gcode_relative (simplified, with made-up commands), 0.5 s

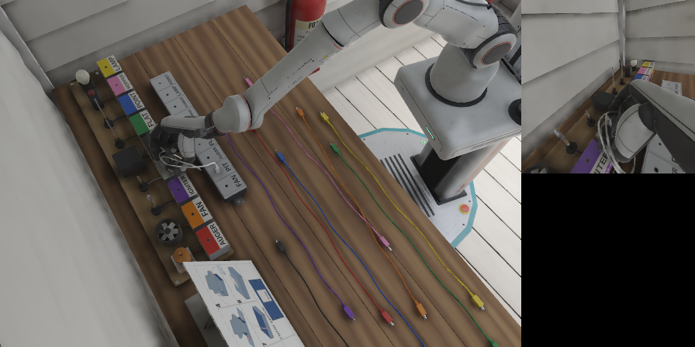R 904 -53 75, 58 30 -76, 46 -89 0, 11, tips 24 43 155, 25 90 156, 9 62 103, -14 57 92, -31 56 81. Base. Camera 843 574 1119, -15 -44 -89, -94 34 0

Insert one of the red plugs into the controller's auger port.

G91 G1 X-46.6 Y-16.6 Z36.2 A-9.0 B4.7 C4.7 S10.0
M100 (thumb) 0.7 1.0 -0.5
M100 (middle) 0.3 -0.2 1.5
M100 (little) 0.9 -1.1 0.9
